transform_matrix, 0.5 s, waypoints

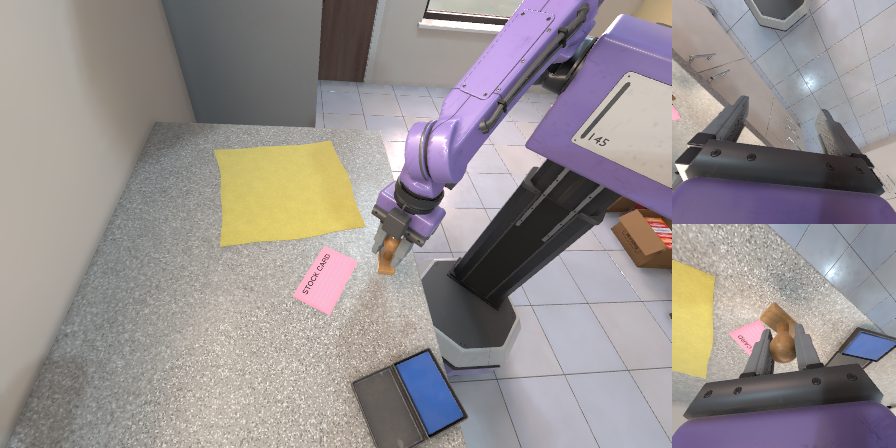R 556 -239 82, 14 0 -99, -1 100 0, 30. L 430 124 263, 0 0 -100, 0 100 0, 94. Camera 876 -148 537, -52 -34 -78, -65 76 10
right matrix: -0.990 -0.007 0.139 0.556 -0.008 1.000 -0.001 -0.239 -0.139 -0.002 -0.990 0.082; gripper: 0.030
left matrix: -1.000 -0.001 0.000 0.430 -0.001 1.000 0.000 0.124 0.000 0.000 -1.000 0.263; gripper: 0.094

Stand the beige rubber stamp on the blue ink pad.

right matrix: -0.894 -0.429 0.128 0.647 -0.424 0.903 0.064 -0.106 -0.143 0.003 -0.990 0.093; gripper: 0.024
left matrix: -1.000 -0.001 0.000 0.430 -0.001 1.000 -0.001 0.124 0.000 -0.001 -1.000 0.263
